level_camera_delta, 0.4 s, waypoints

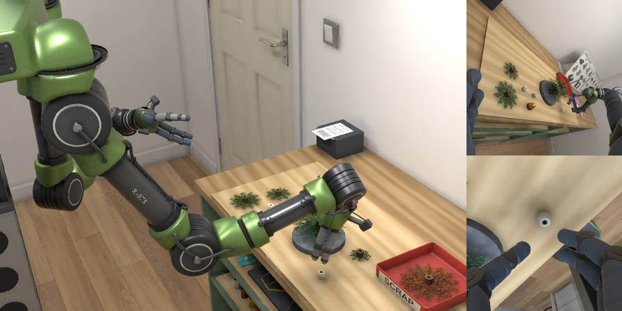R 158 922 1200, -27 96 -1, -34 -10 -93, 29, tips 0 -24 146, 12 23 146, -12 23 147. L -185 783 1623, 96 22 -15, 8 -77 -63, 126, tips 0 75 145, 12 -74 147, -12 -74 147. Base. Camera 1005, -3 48 88, 100 6 0

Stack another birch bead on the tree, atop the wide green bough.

R499525495501502502501t500500500i500500500m500499500 L500500500500500500500 B500500500
